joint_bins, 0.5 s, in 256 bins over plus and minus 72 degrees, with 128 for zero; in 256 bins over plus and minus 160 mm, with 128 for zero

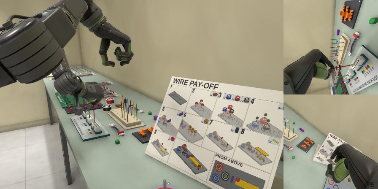R joints 113 47 -80 103 -100 92 -125, 502 -195 326, 0 0 -100, 100 0 0, 7, tips 17 31 107, 18 62 108, 7 44 74, -10 40 66, -21 39 60. L joints 112 2 -122 102 63 -104 77, 489 101 145, 10 78 -61, -99 6 -8, 0, tips 15 -38 125, 16 -53 126, 7 -44 71, -10 -40 63, -21 -39 57. Torso joints 356. Base. Camera 240 -896 424, 42 87 -24, 89 -45 -5

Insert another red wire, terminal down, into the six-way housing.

128 128 128 128 128 128 128 20 128 128 128 128 128 128 128 128 128 128 128 128 128 128 128 126 129 127 129 125 129 131 1 128 128 128 128 128 128 128 128 128 128 128 128 128 128 128 128 128 128 128
